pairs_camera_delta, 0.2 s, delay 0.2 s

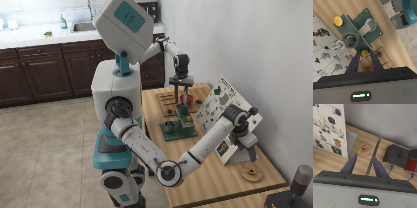R 377 205 1010, 41 64 65, 42 50 -76, 60. L 142 -13 1404, 3 83 56, -95 -14 26, 39. Base. Camera 924, -3 -83 -56

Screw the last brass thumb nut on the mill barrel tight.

R: position x=+0 y=+0 z=+0 | L: position x=+0 y=+0 z=+0 rotation rx=-1.9 ry=-42.7 rz=-28.8 | base forward=+0 left=+0 turn_left=+0.0
